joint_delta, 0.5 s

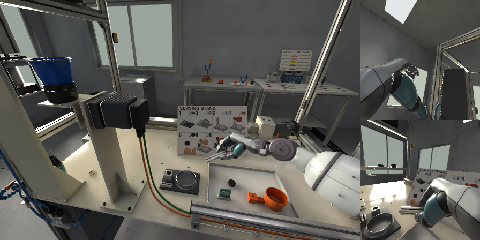R joints 87 49 -66 96 96 -28 5, 810 -80 141, 3 62 -79, 82 43 37, 4, tips 21 40 153, 24 75 154, 9 55 79. L joints 139 119 -40 135 -125 72 -98, 294 620 769, 93 27 -25, 0 -68 -73, 119, tips 21 14 152, 30 -130 154, 6 -130 154. Torso joints 428. Base. Head 10 27. Camera 230 16 600, 88 15 -45, 17 -98 0

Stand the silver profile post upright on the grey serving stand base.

R470399620428696303003496t501515495i502485495m500500500 L500499501500500501500500t500500500i500500500m500500500 B500500500
